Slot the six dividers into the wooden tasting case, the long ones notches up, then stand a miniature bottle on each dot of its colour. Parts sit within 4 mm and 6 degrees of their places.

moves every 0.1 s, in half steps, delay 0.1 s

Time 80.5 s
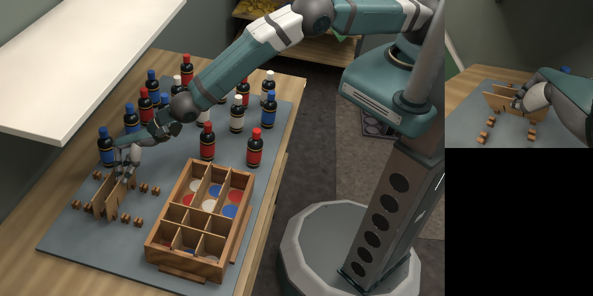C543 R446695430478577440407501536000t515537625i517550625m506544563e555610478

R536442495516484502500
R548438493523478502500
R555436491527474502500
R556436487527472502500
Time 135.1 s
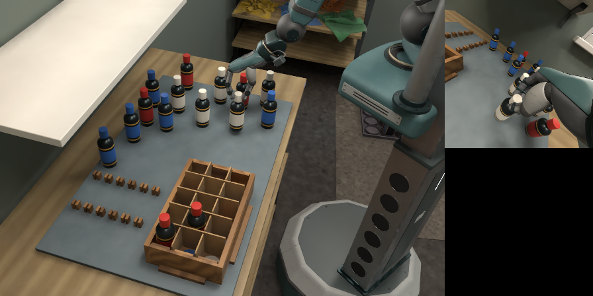C543 R519682499495598480403500526016t514532625i522563625m504563625e590553506

R503450405500476500500
R504450401499476502500
R505450399499476502500
R506450397498476499500
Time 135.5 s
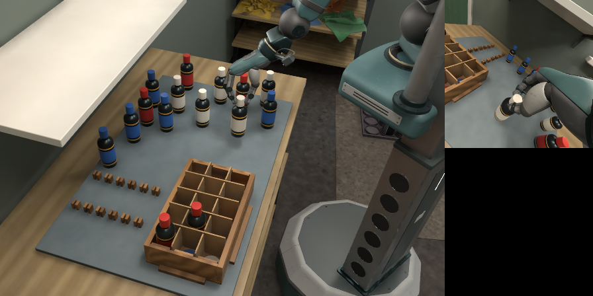C543 R520672481498598480400500510016t514532625i522563625m504563625e598548500

R504450396498478499500
R502454396498478499500
R498458394500478500500
R495466391500478500500
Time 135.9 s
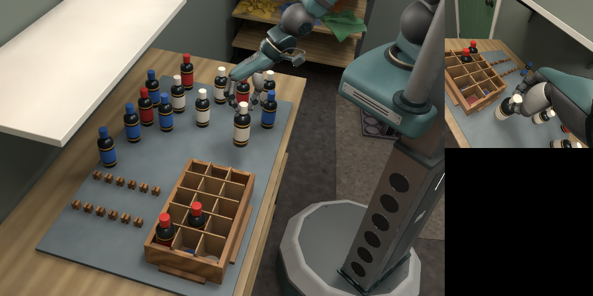C543 R520662460501598480400500493016t514532625i522563625m504563625e604547496

R491474389498480499500
R484480391498482499500
R478486391498484499500
R474494391499484502500
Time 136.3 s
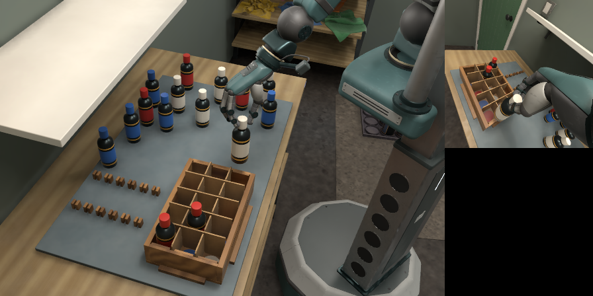C543 R518657441504598480402500480016t514532625i522563625m504563625e602548489

R474498391499484502500
R473498393499486502500
R470498394498488499500
R470500394498490499500
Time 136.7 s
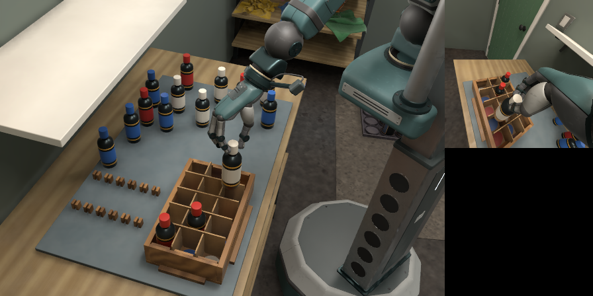C543 R512656416507598481405500468016t514532625i522563625m504563625e595555480

R472500395497488501500
R471500397499488502500
R473502404499490502500
R479514426497494501500
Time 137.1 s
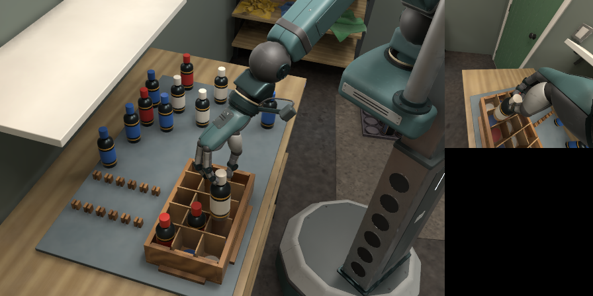C543 R505656394509598482408501460016t514532625i522563625m504563625e587565468

R486526452
R493526478497498501500
R498518495
Rt502509497
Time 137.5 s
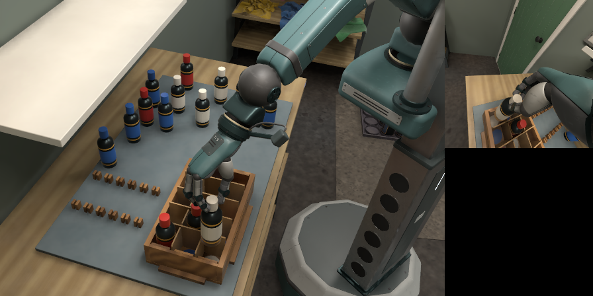C543 R502660383509598481410500457016t514532625i522563625m504563625e583574462

hold
hold
R500498500500500500500
hold
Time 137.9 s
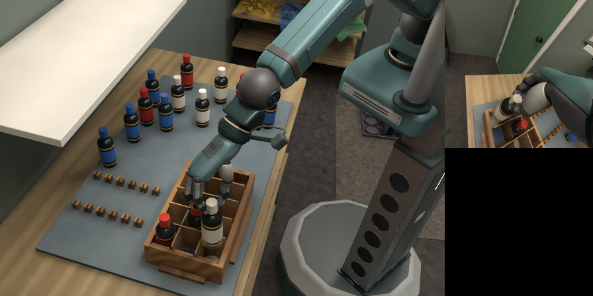C543 R502661383509598481410500457016t515532624i522563625m504563625e583575461

hold
hold
R504508501501498503500
R506518502500494504500
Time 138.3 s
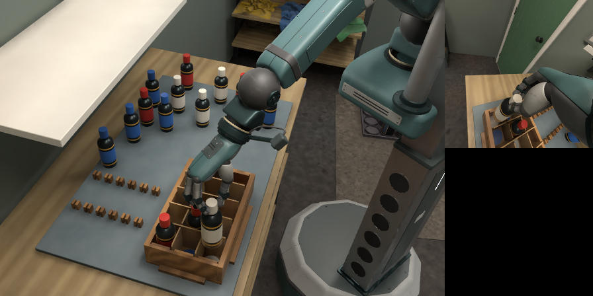C543 R502661383509598481410500457016t515532624i522563625m504563625e583575461

R504538501
R502554501501498503500
R501566503
R501564503
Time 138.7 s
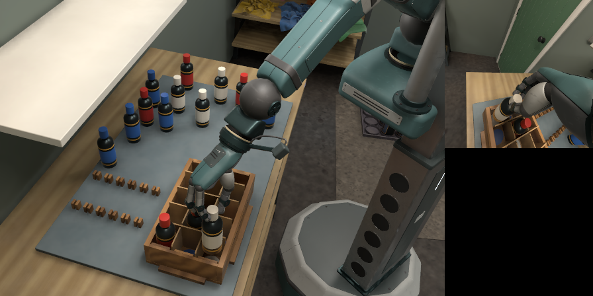C543 R502669383507598482411498454016t515532624i522563625m504563625e581577460

R501558503
R500546500
R500534500t500508498
R502524501
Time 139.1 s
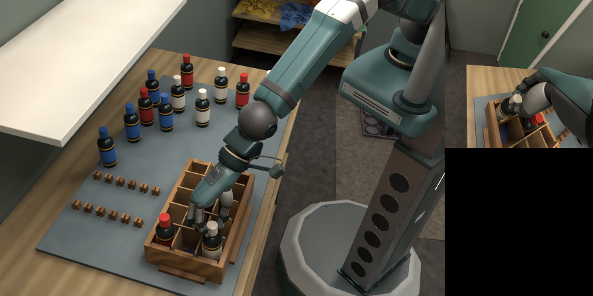C543 R502681383507598482411498454016t515532624i522563625m504563625e579583458

R501512503
hold
hold
R500500500
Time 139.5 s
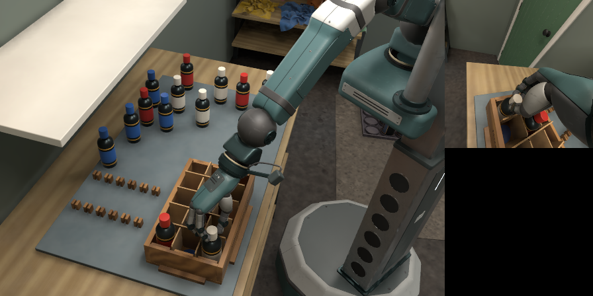C543 R502684383507598482411498454016t515532624i522563625m504563625e578584457

Rt501506499i499495499
Rt500502500i500498500m500499500
Rt500499500i500501500m500501500
Rt500497500i500503500m500504500
Rt500495500i500505500m500506500
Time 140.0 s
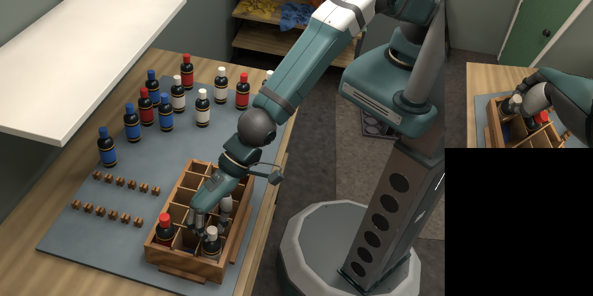C543 R502684383507598482411498454018t515531625i522564626m504563625e578584457

Rt500493500i500507500m500507500
Ri500505500m500504500
Rt500497500i500502500
hold
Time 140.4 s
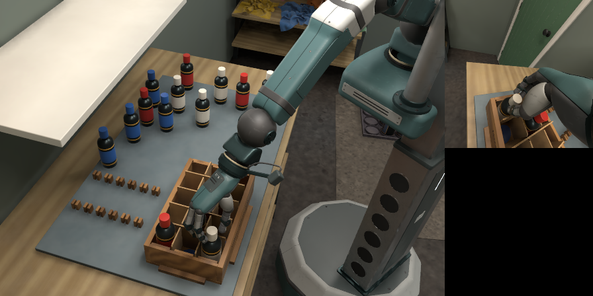C543 R502684383507598482411498454031t515524625i522570626m504570625e578585457

hold
hold
hold
R500498500
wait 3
R502484501
R501466503
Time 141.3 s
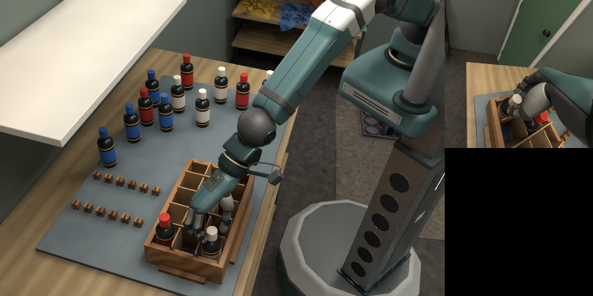C543 R502684383507598482411498454032t514523625i522570626m504570625e578584457

R499450519500502500500
R497446542500506500500
R494462571500510500500
R494486594500514500500
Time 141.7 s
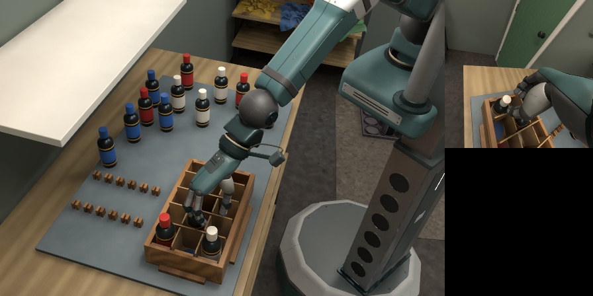C543 R502675387506598482410498456032t514523625i522570626m504570625e580578461

R490500608501516498500
R492504610501516498500
R492504610501518498500
R491502612500518500500
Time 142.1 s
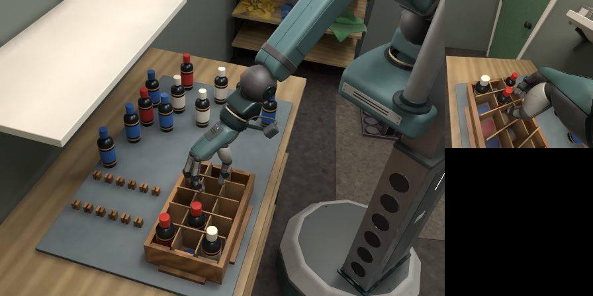C543 R501674408505598481406498466032t514523625i522570626m504570625e581569470

R489502612500518500500
R489502612501518498500
R489504612501520498500
R491502612501520498500
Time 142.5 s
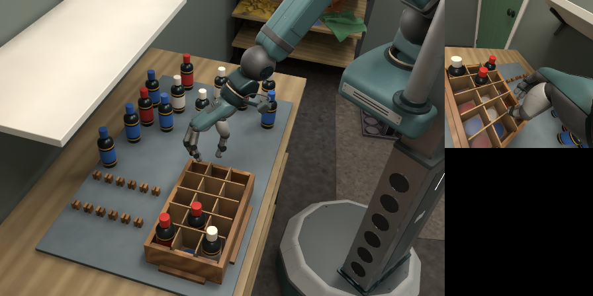C543 R499674434502598480402499481032t514523625i522570626m504570625e582564480

R491502612500520500500
R491502612500520500500
R490504614501522498500
R490504614501522498500
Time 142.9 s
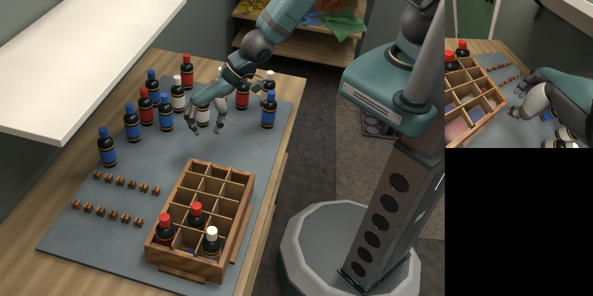C543 R497675456500598479400499496032t514523625i522570626m504570625e583560489

R488502613500522500500
R491502612500522500500
R490502614501522498500
R490504614501522498500
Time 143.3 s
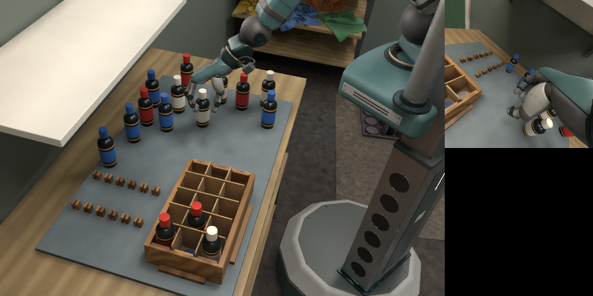C543 R495676479497598479401499512032t514523625i522570626m504570625e583558497

R491502612500522500500
R493502607500522500500
R494502592500518500500
R494504571500514500500
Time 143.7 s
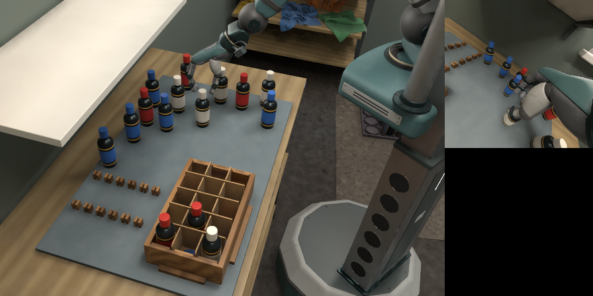C543 R494676498495598480403500526032t514523625i522570626m504570625e582558506

R497508542
R499510519
R500506504500500500500
hold
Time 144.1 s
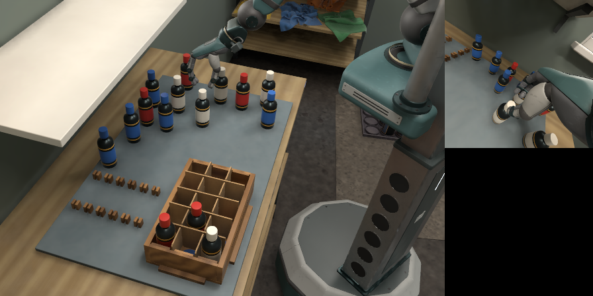C543 R493678508493598480405500532032t514523625i522570626m504570625e581559509

hold
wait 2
R499510502
R499522502500500500500t501507500i499494500m500495500
R499532502
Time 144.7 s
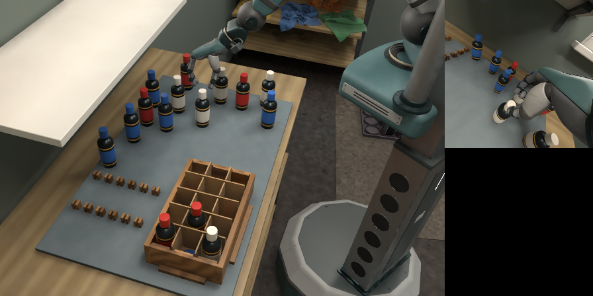C543 R493679508493598480405500532032t515523625i522570626m504570625e580560509

R502534501t500507500i500493500m500495500
R502530501t500505500i500493500m500495500
R502526501t500500499i500493500m500495500
Ri500499499m500495500
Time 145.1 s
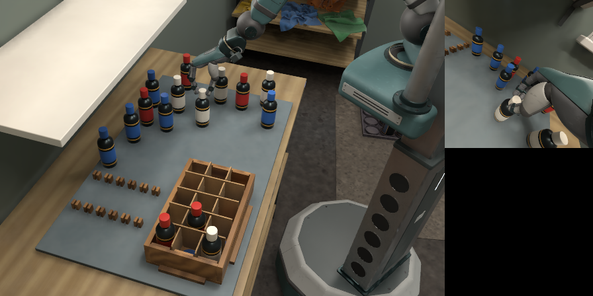C543 R493686508493598480405500532018t515530625i521562626m504564625e576563510

R500506500t500505499i500497499m500500499
Rt500510498i500496498m500500499
Rt500511498i500495499
Rt500507499
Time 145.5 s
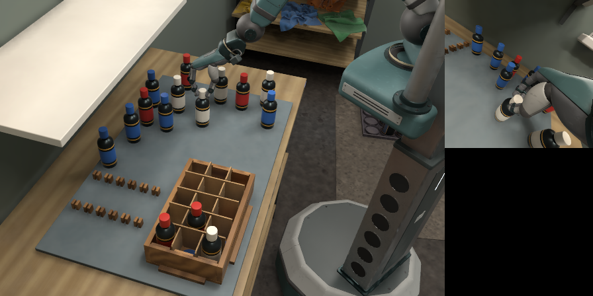C543 R493687508493598480405500532016t515531624i521561626m504563625e575564510

hold
Rm500498499
Rt500507498
hold
Ri499494498
R500498500
R501486498
R499472491500498500500t501508498
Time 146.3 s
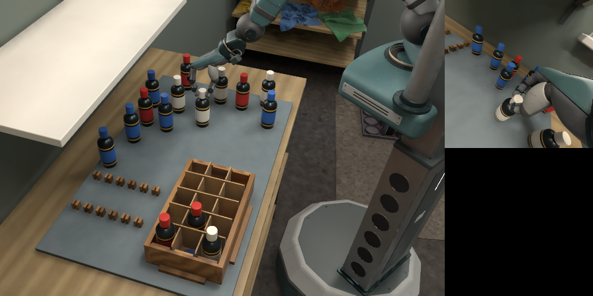C543 R493687508493598480405500532016t515531624i521561626m504563625e575564510

R495462462500492500500
R493456431500486500500
R490454410500482500500
R488450403500480500500t501509498i500494498m501497500
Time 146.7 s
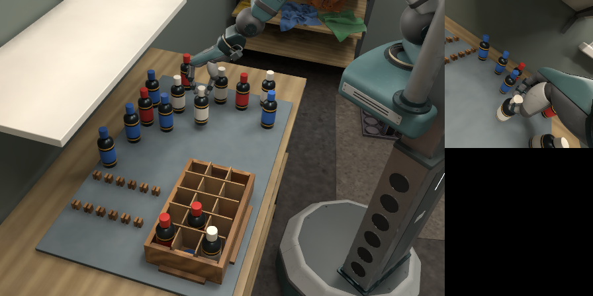C543 R492680501495598480404500527016t515531624i521561626m504563625e579561507

R488450399500480500500
R488452397500482500500
R489454395499482502500m500497499
R489458395499482502500
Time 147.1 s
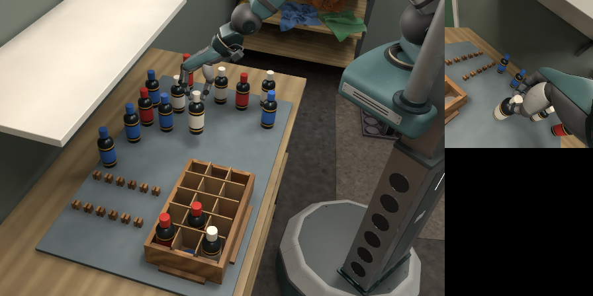C543 R490670481498598480401500513016t515531625i522561626m504563626e583558499

R490464393500482500500
R489472391500482500500
R488480388500482500500
R489486389500482500500
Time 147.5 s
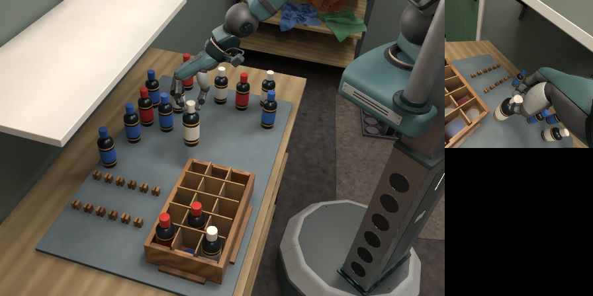C543 R487663462500598479400500502016t515531625i522561626m504563626e583559492

R490490387500482500500
R490496387499484502500
R490498387497484501500
R489498389500484500500
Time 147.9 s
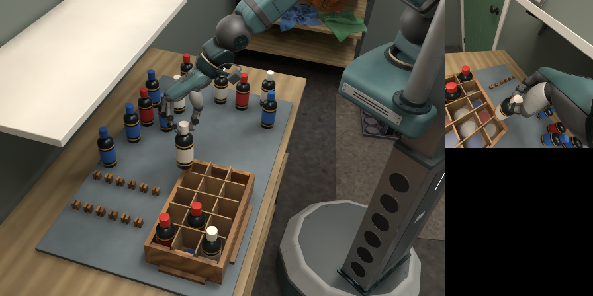C543 R484661436503598480401500487016t515531625i522561626m504563626e580564483

R489498389500484500500
R490498393497486501500
R492498411497490501500
R494498433499492502500
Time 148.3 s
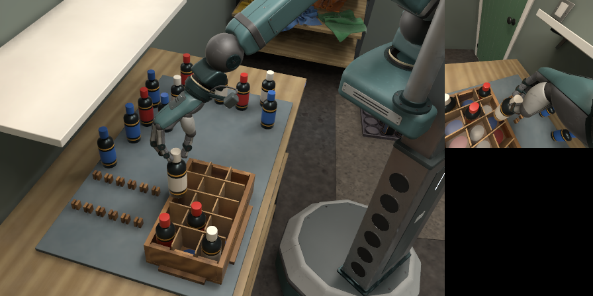C543 R481661414506598480403501476016t515531625i522561626m504563626e576573473

R498502461
R501504481
R500502494500500500500t502509497m500497498
hold
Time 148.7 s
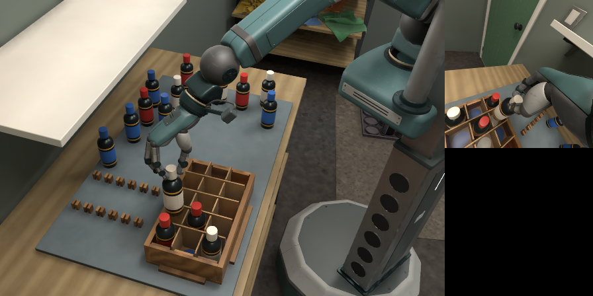C543 R480661404506598480404500472016t515531625i522561626m504563626e574578469

hold
R502498501499500502500
hold
hold
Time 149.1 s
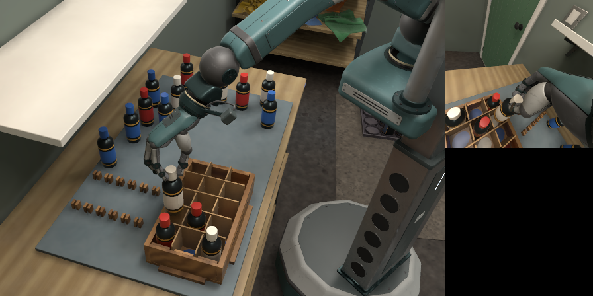C543 R480661404506598480404500472015t516531624i522561626m504563625e574578469

hold
R500506500502496501500
R501514498504494501500
R501532496506492502500
